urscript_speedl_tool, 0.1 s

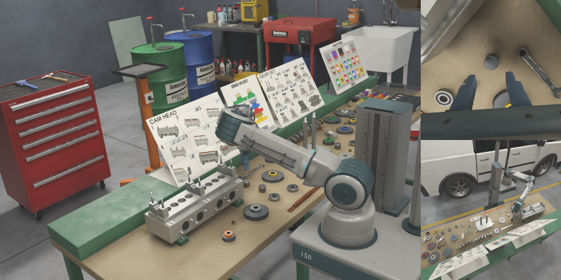R 72 803 1576, 0 100 -1, -11 1 99, 43. Base. Camera 906, -4 40 92, 100 9 0

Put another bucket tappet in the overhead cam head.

speedl(in_tool([0.000, 0.000, 0.000, 0.00, 0.00, 0.00]), a=5)
rq_move(156)
set_base([0.000, 0.000, 0.00])
